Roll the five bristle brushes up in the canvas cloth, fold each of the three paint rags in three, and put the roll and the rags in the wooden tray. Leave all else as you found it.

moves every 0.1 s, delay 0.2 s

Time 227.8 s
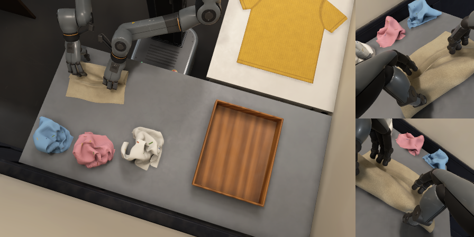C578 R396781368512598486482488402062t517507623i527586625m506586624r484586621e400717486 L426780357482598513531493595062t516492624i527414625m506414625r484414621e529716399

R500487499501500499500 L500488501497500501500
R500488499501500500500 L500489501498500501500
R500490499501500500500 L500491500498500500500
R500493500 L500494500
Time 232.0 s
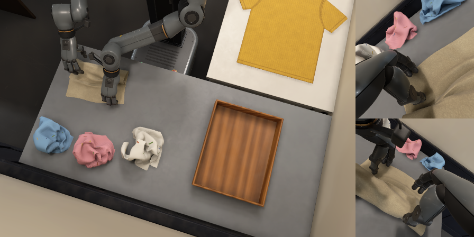C578 R395772368513598489482491402062t517507623i527586625m506586624r484586621e397716486 L425786339496600504518497598050t517487624i527421625m506420624r484420621e513713394

Lm500501500
L500502500
hold
R500500500
Li500499500m500500501
Lt500503500i500496500m500497501r500497500
L500502500501500500500t500508500i501489500m500490501r499491500
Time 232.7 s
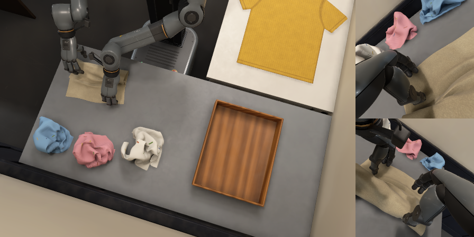C578 R395772368513598488482491402062t517507623i527586625m506586624r484586621e397716486 L425787339496600503518497598050t517487624i526421625m506420624r484420621e513713394

Lt500513500i501486500m500482501r499486500
L500502499502500500500t500515499i502482499m500475499r499485500
L500502497i501489500m500477499
Li500496500m500482498
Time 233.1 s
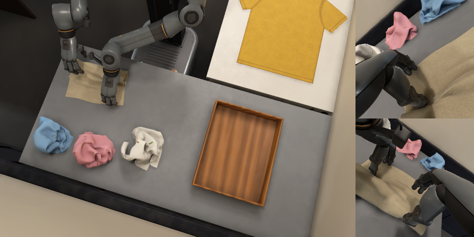C578 R395772368513598488482491402062t517507623i527586625m506586624r484586621e397716486 L425786339496600504518497598071t517497624i528408625m506411625r483409621e513713394

L501502497502500500500t500503500
L501501497m500496500e499497495
L500501497502500499500m500500501
L500501497t500498501m500499501r500501500
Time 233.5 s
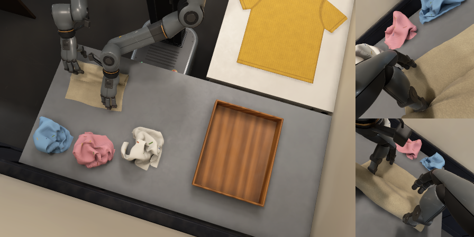C578 R395772368513598488482491402062t517507623i527586625m506586624r484586621e397716486 L425787339496600505518496598092t517504623i528401625m506392623r483402621e512713393

L500501498t500493501i500502500m500504501r500502500
L500501498502500500500t500489501i500504501m500506501
L500501498t500489501i500505501m500506501
L500501498502500499500i500504501
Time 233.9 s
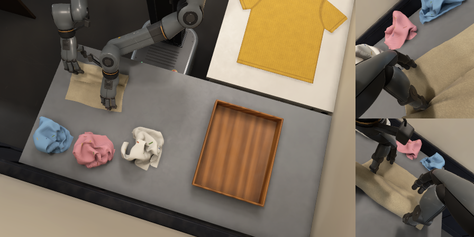C578 R395772368513598488482491402062t517507623i527586625m506586624r484586621e397716486 L425786338497600506518494598087t517501624i528403625m506393624r483403621e512712392

Lt500510499i500497499m500508501r500498500
L501501499502499500500m500508501
L501501499m500508501
L501502499m500506500
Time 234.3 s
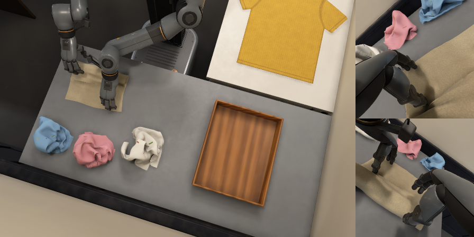C578 R395772368513598488482491402062t517507623i527586625m506586624r484586621e397716486 L425786337497600508518493598081t517499625i528404625m506398624r483402621e511711391

hold
hold
hold
Rt500495500i501506500m500505500r500505500 L500499500t500505499i500496500m500495501r500495500
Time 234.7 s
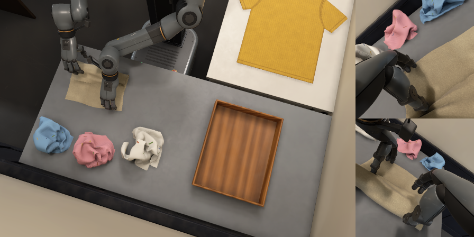C578 R395772368513598489482491402062t517507623i527586625m506586624r484586621e397716486 L425786336497600508517492598086t517505624i528402625m506404624r483402621e511711391

Rt500489500i501511500m500511500r499511500 L500495500t500508498i501494499m500490501r499492500
Rt500485500i501515500m500515500r499515500 L500490500i501493498m500489500
Rt500485498i501512499m500516500r499514500 L500487500i500496499
Ri501509498r499510500 L500485500m500498500
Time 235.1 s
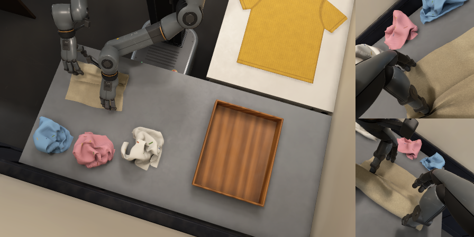C578 R395772368513598489482491402078t517500624i528594625m506594625r483594621e397716486 L425784336497600509517492598096t517511623i529397624m506397625r482395622e511711391

R500500501 L500485501
R501501504 L502488508499501501500
R503501508 L504491518498503502500r500499500
R505502514499501500500 L508495532496505503500e526509511
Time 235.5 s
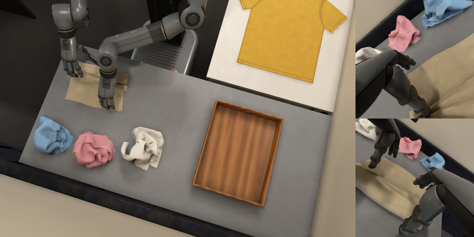C578 R395772368513598489482491402096t516488622i529603624m506607625r482607621e397716486 L425779337497600509517492598096t517513622i529394623m506393625r482394621e513711391

R506503519 L510498543495506505500e532510517
R507503522499501499500 L511500548495506506500e533510522
R506504522499501499500 L511501550495506506500e532509523
R506504520498501500500 L511501548495506506500e530506522
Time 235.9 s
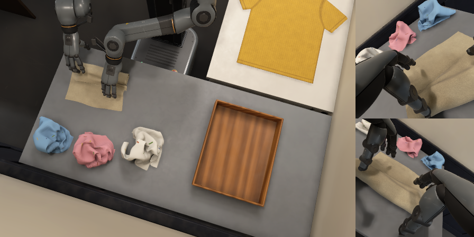C578 R397773374513598487481490402096t516488622i529604624m506607625r482607621e400714491 L428776351491600503525500597096t517513622i529394623m506393625r482393621e524715396

R506505519499501500500 L510502545495506506500e527504521
R505506515 L508504535496505505500e519502516
R503507510 L506507523498503503500e512501511
R501510506 L503509511499501501500e504501506
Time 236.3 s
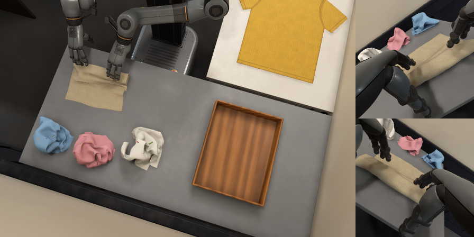C578 R399775382513598485479488403096t516488622i529605624m506607625r482607621e404711500 L432776369483598496532509594096t517513622i529394623m506393625r482393621e537718406

R500511502499500500500 L501511504
R500511500 L499511500
R500510500 L500511500
R500508501 L500508501
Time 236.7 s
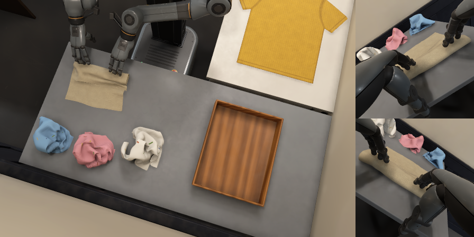C578 R400779385513598484479487403096t516488622i529605624m506607625r482607621e406711502 L433780376480598494534512593096t517513622i529394623m506393625r482393621e540718409

R501505501 L500505501
R500503500
L501502500m500501500
R500501500m500499500
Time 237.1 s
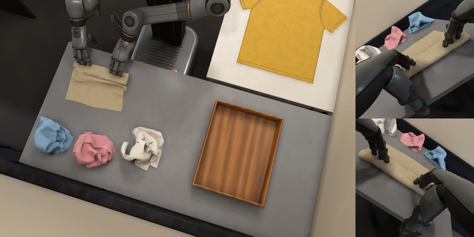C578 R400782385513598484479487403096t516488622i529605624m506607625r482607621e407711501 L433783376480598494534513593096t517513622i529394623m506392625r482393621e539719409

L500501499
hold
hold
hold
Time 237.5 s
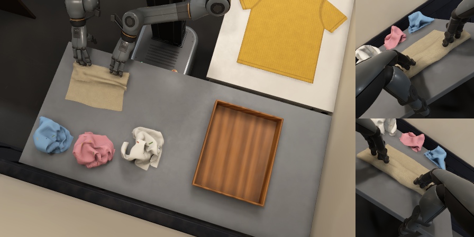C578 R400782385513598484479487403096t516488622i529605624m506608624r482607621e407711501 L433783376480598494534513593096t517513622i529394623m506393625r482393621e539719410

Rm500498500
Rm500498501
hold
hold
hold
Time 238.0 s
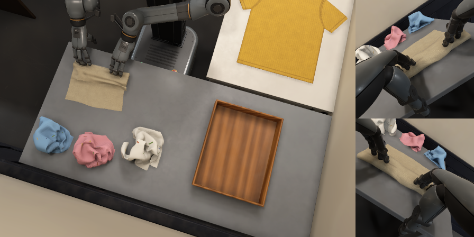C578 R400782385513598484479487403096t516488622i529605624m506607624r482607621e407711501 L433783376480598494534513593096t517513622i529394623m506393625r482393621e539719410

hold
hold
hold
hold
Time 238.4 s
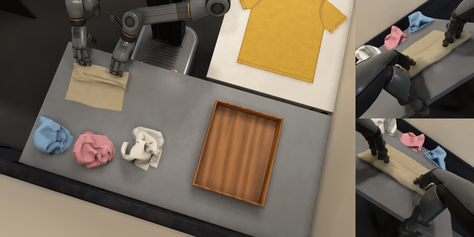C578 R400782385513598484479487403096t516488622i529605624m506607625r482607621e407711501 L433783376480598494534512593096t517513622i529394623m506393625r482393621e539719409

hold
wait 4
R500500498 L500500498
R499500497 L499500497
R498500495m500499500 L498499494
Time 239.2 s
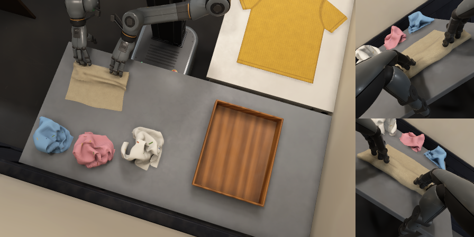C578 R400782385513598484479487403096t516488622i529605624m506607625r482607621e407711501 L433783376480598494534512593096t517513622i529394623m506393625r482393621e539719409

R498499493 L498499493
R498499492 L498499492
R498498491 L497498492
R497498492m500501500 L497498493
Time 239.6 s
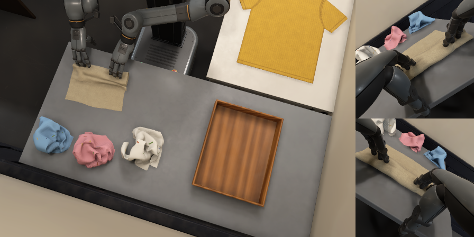C578 R400782384513598484479487403096t516488622i529605624m506606625r482607621e406712499 L433783374481598494534512593096t517513622i529394623m506393625r482393621e538718409

R497499492 L498499493
R497500492 L498499492
R498500492 L498499492
R498499492 L498500492e497498493
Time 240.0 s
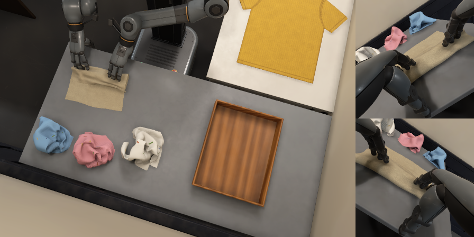C578 R399782379513598484479487403096t516488622i529605624m506607625r482607621e405713496 L431782370480598494534512593096t517513622i529394623m506393625r482393621e537718407

R498499492 L498500492
R497500492 L498500492
R497500492 L497500492
R498500492 L497500492
